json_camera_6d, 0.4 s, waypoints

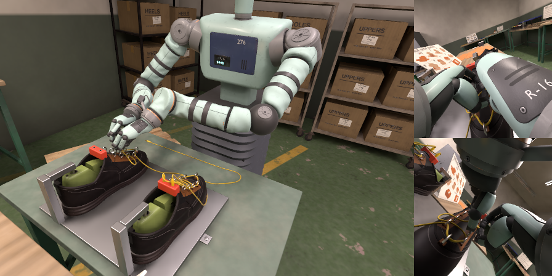R -276 21 686, -30 94 -18, -19 -24 -95, 0, tips 15 31 91, 16 45 92, 5 38 52. L -260 34 684, -58 72 38, 30 -25 92, 0, tips 15 -32 90, 16 -44 91, 6 -37 56. Base. Camera 491, 6 -86 -50
{"right": {"position": [-0.276, 0.021, 0.686], "rotation": [0.934, 0.254, -0.250, -0.190, -0.241, -0.952], "gripper": 0.000, "thumb": [0.015, 0.031, 0.091], "index": [0.016, 0.045, 0.092], "middle": [0.005, 0.038, 0.052]}, "left": {"position": [-0.260, 0.034, 0.684], "rotation": [-0.762, -0.645, 0.066, 0.295, -0.255, 0.921], "gripper": 0.000, "thumb": [0.015, -0.032, 0.090], "index": [0.016, -0.044, 0.091], "middle": [0.006, -0.037, 0.056]}, "base": [0.000, 0.000, 0.000]}

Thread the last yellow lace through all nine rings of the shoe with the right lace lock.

{"right": {"position": [-0.270, 0.019, 0.686], "rotation": [0.947, 0.092, -0.307, -0.268, -0.296, -0.917], "gripper": 0.006, "thumb": [0.015, 0.026, 0.091], "index": [0.015, 0.053, 0.092], "middle": [0.005, 0.036, 0.058]}, "left": {"position": [-0.250, 0.035, 0.678], "rotation": [-0.818, -0.539, 0.202, 0.335, -0.161, 0.928], "gripper": 0.000, "thumb": [0.017, -0.044, 0.083], "index": [0.018, -0.033, 0.084], "middle": [0.006, -0.037, 0.053]}, "base": [0.000, 0.000, 0.000]}
